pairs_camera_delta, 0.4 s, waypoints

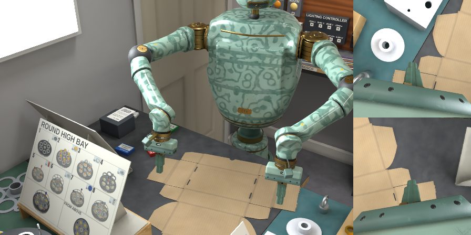R -62 191 1500, -6 95 31, -93 -16 33, 0. L 342 274 1350, -5 96 28, -93 -15 33, 0. Base. Camera 1000, -4 -86 -50

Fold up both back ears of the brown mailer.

R: position x=-16 y=+16 z=+0 rotation rx=-1.3 ry=-0.2 rz=+0.4 | L: position x=+0 y=+1 z=+1 rotation rx=-0.4 ry=-0.1 rz=+0.2 | base forward=+0 left=+0 turn_left=+0.0
